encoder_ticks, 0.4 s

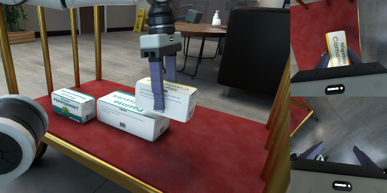R joints 52 64 -57 109 74 -93 40, 419 -335 569, 0 0 -100, 0 -100 0, 128. L joints 16 7 -4 79 15 -87 -39, 486 240 363, 13 -12 -98, -66 -75 0, 63. Torso joints 79. Camera 331 -232 574, 19 90 -38, 98 -18 6
2638,2774,1396,3283,2893,993,2499,128,2226,2132,2005,2952,2213,1059,1603,63,79

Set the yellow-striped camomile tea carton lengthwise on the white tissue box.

2638,2774,1396,3283,2893,993,2499,128,2136,2224,2085,3050,2299,1027,1537,61,79
